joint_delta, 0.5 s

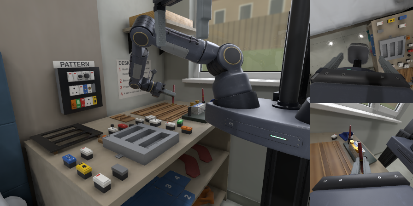R joints 23 60 -66 93 -5 78 109, 72 -519 928, -86 33 -39, 21 92 33, 9. L joints -42 36 -5 73 -13 84 41, 445 -34 1147, 0 0 -100, 0 -100 0, 110. Torso joints 552. Base. Camera 680 239 1093, -53 -82 -21, -84 54 -3

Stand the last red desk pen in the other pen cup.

R460607442652512399677497 B500500500
